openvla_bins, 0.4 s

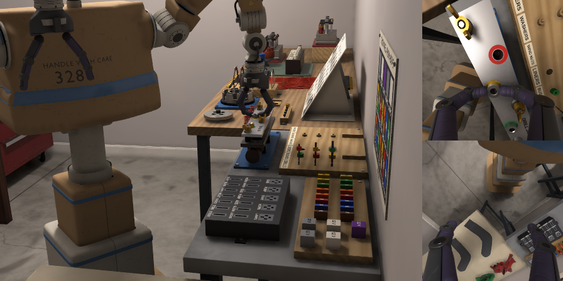R -332 -134 1178, 3 95 31, 82 -20 54, 126, tips 0 -74 146, 0 74 147. L 138 -71 1696, 4 95 31, 84 14 -53, 16, tips 0 18 129, 0 -15 129. Base. Camera 1403, -3 -95 -31

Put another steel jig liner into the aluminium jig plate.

128 128 128 128 128 128 255 128 128 128 128 128 128 128 129 128 128 128 128 3 128 128 128 128 128 128 128 128 128
